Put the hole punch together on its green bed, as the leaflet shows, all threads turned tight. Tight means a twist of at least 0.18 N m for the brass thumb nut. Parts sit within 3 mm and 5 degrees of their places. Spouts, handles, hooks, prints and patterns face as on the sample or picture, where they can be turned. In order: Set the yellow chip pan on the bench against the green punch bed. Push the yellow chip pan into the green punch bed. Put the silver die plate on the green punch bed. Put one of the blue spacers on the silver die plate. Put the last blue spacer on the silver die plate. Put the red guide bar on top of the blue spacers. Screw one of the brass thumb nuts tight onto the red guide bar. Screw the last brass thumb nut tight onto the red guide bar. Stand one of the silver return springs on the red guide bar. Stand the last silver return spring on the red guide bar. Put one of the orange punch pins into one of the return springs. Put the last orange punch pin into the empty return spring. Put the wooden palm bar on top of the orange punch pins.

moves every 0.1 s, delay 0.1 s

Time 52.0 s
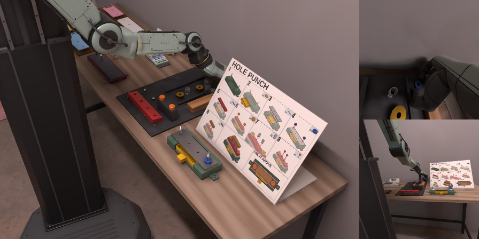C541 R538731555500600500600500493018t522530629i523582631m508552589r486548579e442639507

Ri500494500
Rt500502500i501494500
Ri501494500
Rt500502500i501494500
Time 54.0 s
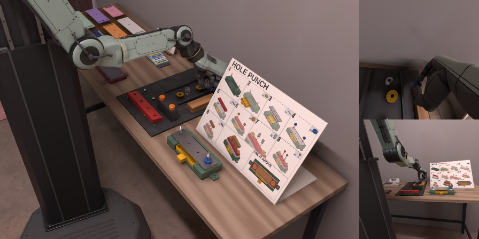C541 R529719548501600500600499497007t523536629i524572632m508554578r486550570e428647497

R464481475499496501500
R461481469500495501500
R461481462500495500500
R466485452500495500500
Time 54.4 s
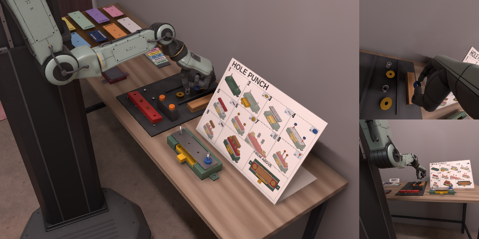C541 R513711537500600500600500503007t523536629i524572632m508554578r486550569e411652485

R473491445499494501500
R484498445499494501500
R493503448500495501500
R498506450500495500500
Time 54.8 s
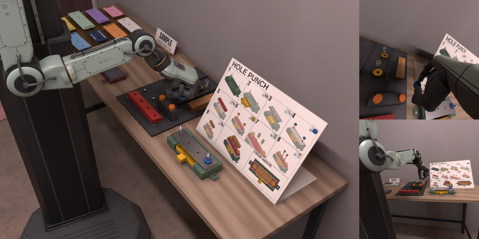C541 R501706514501600500599499511007t523536629i524572632m508554578r486550569e392653475

R499506452499495500500
R499507458499497500500
R500509472499498500500
R500509486
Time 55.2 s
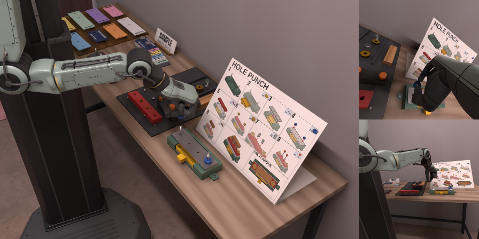C541 R501709494500600501598499518007t523536629i524572632m508554578r486550569e386652477

R501504495
R500501499
hold
hold
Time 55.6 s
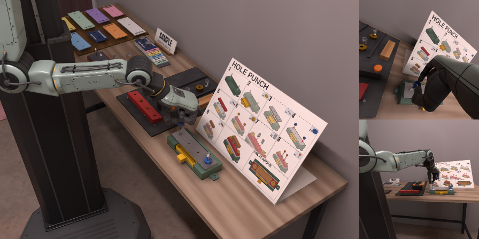C541 R501711490500600500598500519007t523536629i524572632m508554578r486550569e386652478

R500503500500500499500
R499506500501500497500
R499506500
R500506500
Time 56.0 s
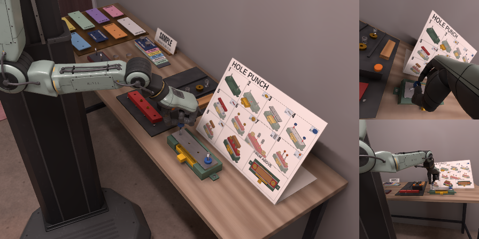C541 R501712490502600501598498519007t523536629i524572632m508554578r486550569e385652478

hold
hold
hold
R500508500t499504498r500501500
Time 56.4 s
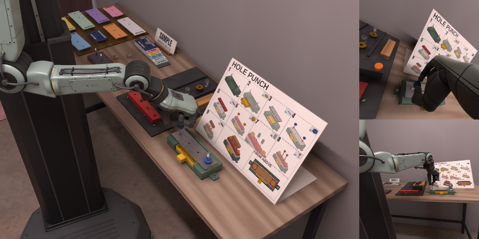C541 R501714490503600501598497519007t523536629i524572632m508554578r486550569e385652478

R500516500
R500517500500500499500
R500515500
R500512500
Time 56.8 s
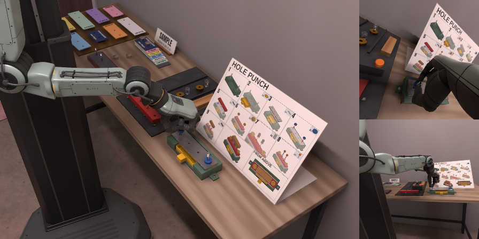C541 R501719490503600501598497519007t522536629i524572632m508554578r486551569e385652478

R500508500
hold
hold
Rt500502499i501496498
